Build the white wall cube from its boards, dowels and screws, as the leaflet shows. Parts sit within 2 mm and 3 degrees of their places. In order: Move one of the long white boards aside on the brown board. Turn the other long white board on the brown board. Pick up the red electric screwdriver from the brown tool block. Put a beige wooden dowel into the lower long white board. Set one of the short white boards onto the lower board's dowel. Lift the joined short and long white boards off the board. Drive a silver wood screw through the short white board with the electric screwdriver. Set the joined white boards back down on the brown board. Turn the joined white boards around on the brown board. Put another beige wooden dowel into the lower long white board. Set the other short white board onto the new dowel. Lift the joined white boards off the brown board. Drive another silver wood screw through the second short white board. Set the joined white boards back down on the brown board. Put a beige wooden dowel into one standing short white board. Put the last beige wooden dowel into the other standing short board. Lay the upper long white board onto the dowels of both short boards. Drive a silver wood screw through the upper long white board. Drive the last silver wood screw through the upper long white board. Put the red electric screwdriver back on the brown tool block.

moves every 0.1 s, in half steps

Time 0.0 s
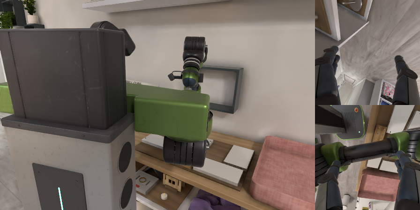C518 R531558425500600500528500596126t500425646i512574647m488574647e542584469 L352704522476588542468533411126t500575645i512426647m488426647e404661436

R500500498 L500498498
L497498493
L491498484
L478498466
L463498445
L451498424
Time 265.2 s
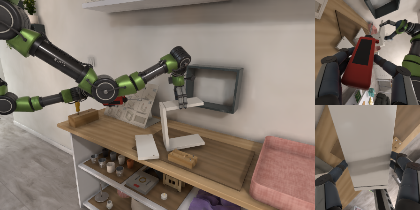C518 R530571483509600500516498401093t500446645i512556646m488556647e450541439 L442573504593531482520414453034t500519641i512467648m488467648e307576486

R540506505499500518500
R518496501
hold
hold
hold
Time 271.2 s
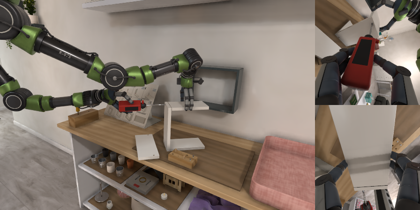C518 R536573484501600499516499401093t500446645i512557646m488556647e456531440 L469573477593532483521414453034t500519640i512467648m488467648e327569483

hold
L500496500
hold
L502496500
hold
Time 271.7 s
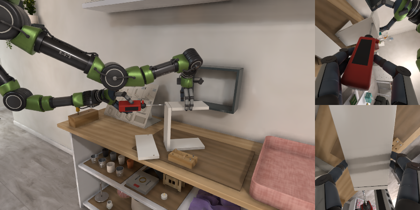C518 R536573484501600500516499401093t500446645i512557646m488556647e456531440 L469573477593532483521414453034t500519640i512467648m488467648e327569483

hold
hold
L502494500
hold
hold
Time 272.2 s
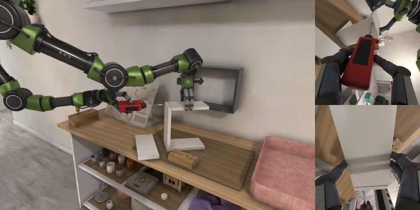C518 R536573484501600500515499401093t500446645i512557646m488556647e456531440 L469573477593532483521414453034t500519640i512467648m488467648e327569483

L502496500
hold
L502496500
hold
L504494501
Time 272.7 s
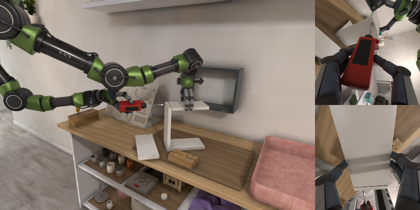C518 R536573484501600500515499401093t500446645i512557646m488556647e456531440 L469573477593532483521414453034t500519640i512467648m488467648e327569483

hold
Lt500470483i500536488
hold
hold
L504496501
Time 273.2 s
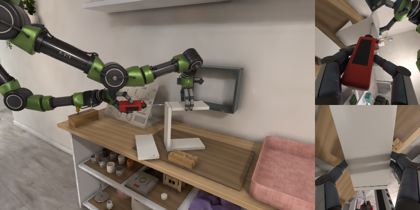C518 R537573484501600500515499401093t500446645i512557646m488556647e456531440 L469573477593532483521414453034t500519640i512467648m488467648e327569483

hold
hold
hold
hold
L504494501
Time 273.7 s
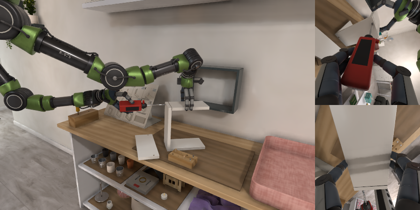C518 R537573484502600500515499401093t500446645i512557646m488556647e456531440 L470573478593532483521414453034t500519640i512467648m488467648e328569483

hold
hold
hold
hold
hold
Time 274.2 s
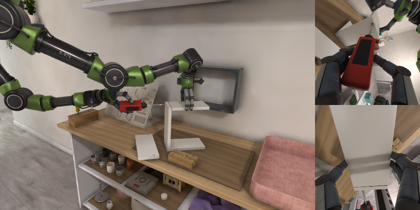C518 R537573484502600500515500401093t500446645i512557646m488556647e457531440 L470573478593532483521414454034t500519640i512467648m488467648e328569483

hold
hold
hold
hold
hold
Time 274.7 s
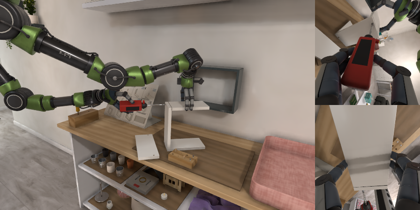C518 R537573484502600500515500401093t500446645i512557646m488556647e456531440 L470573478593532483521414454034t500519640i512467648m488467648e328569483

hold
hold
hold
L504496501
hold
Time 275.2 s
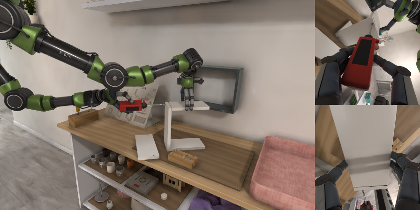C518 R537573484502600500515500401093t500446645i512557646m488556647e456531440 L470573478593532483521414454034t500519640i512467648m488467648e328569483

Ri500464498m500465497
hold
hold
hold
L504494501
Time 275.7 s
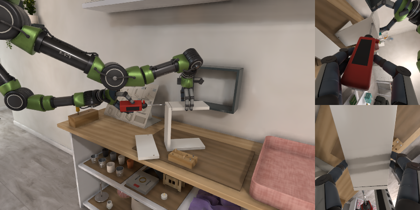C518 R537573484502600500515500401093t500446645i512557646m488556647e456531440 L470573478593532483521414454034t500519640i512467648m488467648e328569483

hold
hold
L504496501
L506496501
L506496501502502500500
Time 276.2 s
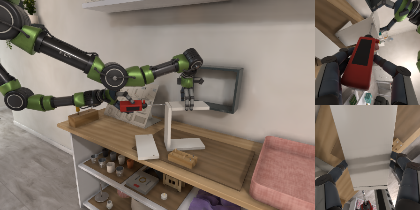C518 R537573484502600500515500401093t500446645i512557646m488556647e457531440 L470573478593532483521414454034t500519640i512467648m488467648e328569483

hold
hold
L504494501500500500500
hold
L506494501
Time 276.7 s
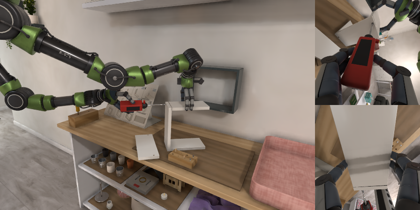C518 R537573483502600500515500401093t500446645i512557646m488556647e457531440 L470573478593532483521414454034t500519640i512467648m488467648e329568483

hold
hold
hold
hold
L506496501
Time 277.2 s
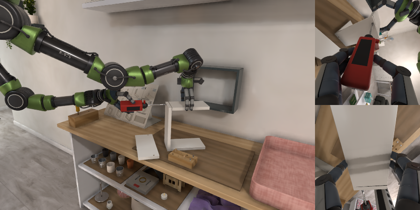C518 R537573483502600500515500401093t500446645i512557647m488556647e457531440 L471573478593532483521414454034t500519640i512467648m488467648e329568483

hold
hold
hold
L506494501
hold
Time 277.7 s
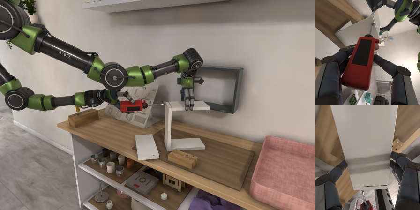C518 R537573483502600500515500401093t500446645i512557647m488556647e457531440 L471573478593532483521414454034t500519640i512467648m488467648e329568483

hold
hold
hold
L506496501
hold
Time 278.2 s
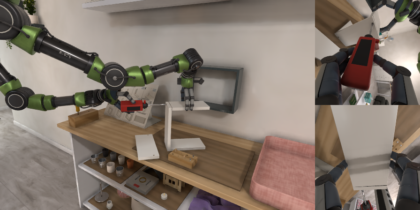C518 R537573483502600500515500401093t500446645i512557647m488556647e457531440 L471573478593532483521414454034t500519640i512467648m488467648e329568483

hold
hold
hold
hold
hold
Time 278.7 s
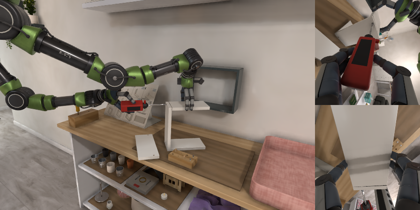C518 R537573483502600500515500401093t500446645i512557647m488556647e457531440 L471573478593532483521414454034t500519640i512467648m488467648e329568483

hold
Lt500471485m500535489
hold
hold
hold
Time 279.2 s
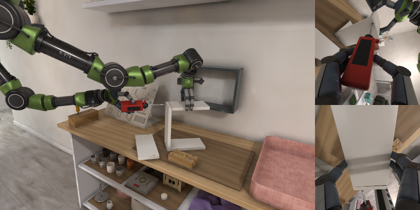C518 R537573483502600500515500401093t500446645i512557647m488556647e457531440 L471573478593532483521414454034t500519640i512467648m488467648e329568483

hold
hold
hold
hold
hold
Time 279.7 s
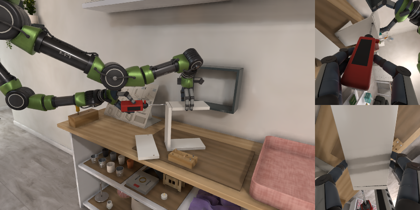C518 R537573483502600500515500401093t500446645i512557647m488556647e457531440 L471573478593532483521414454034t500519640i512467648m488467648e329568483

L506494501
hold
hold
hold
L506496501
